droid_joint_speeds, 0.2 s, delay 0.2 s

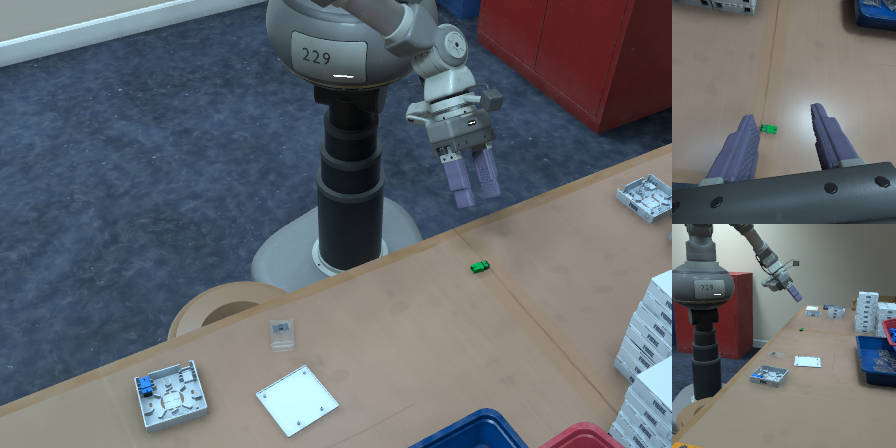R joints 9 76 53 124 28 -51 86, 426 327 155, 49 44 -75, 82 -52 23, 53. Torso joints 232. Camera 1324 386 926, -69 -22 -69, -30 95 -1

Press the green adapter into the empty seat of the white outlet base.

[0.04, 0.12, 0.07, -0.02, 0.00, -0.04, 0.18, 0.44, 0.000]
